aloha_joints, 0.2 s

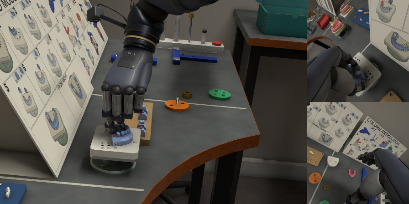R joints 119 11 -79 103 -95 100 -89, 439 49 311, 0 0 -100, 100 0 0, 96, tips 15 -12 123, 21 106 124, 4 106 125, -13 107 122, -28 104 102. L joints -56 134 37 98 81 -82 128, 540 404 74, -1 -2 -100, -14 -99 2, 15, tips 15 -25 125, 15 -66 125, 7 -43 74, -10 -41 66, -22 -39 59. Torso joints 640. Camera 361 1225 472, 13 -91 -39, -98 -17 9
[-0.970, 2.345, 0.638, 1.716, 1.408, -1.429, 2.233, 0.15, 0.015, -0.025, 0.125, 0.015, -0.066, 0.125, 0.007, -0.043, 0.074, -0.010, -0.041, 0.066, -0.022, -0.039, 0.059, 2.081, 0.200, -1.386, 1.805, -1.666, 1.754, -1.558, 1.00, 0.015, -0.012, 0.123, 0.021, 0.106, 0.124, 0.004, 0.106, 0.125, -0.013, 0.107, 0.122, -0.028, 0.104, 0.102, 0.640]

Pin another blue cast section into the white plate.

[-0.916, 2.340, 0.646, 1.738, 1.423, -1.454, 2.189, 0.16, 0.015, -0.025, 0.125, 0.015, -0.068, 0.125, 0.007, -0.043, 0.074, -0.010, -0.040, 0.066, -0.022, -0.039, 0.059, 2.081, 0.201, -1.386, 1.806, -1.665, 1.754, -1.558, 1.00, 0.015, -0.012, 0.123, 0.021, 0.106, 0.124, 0.004, 0.106, 0.125, -0.013, 0.107, 0.122, -0.028, 0.104, 0.102, 0.640]
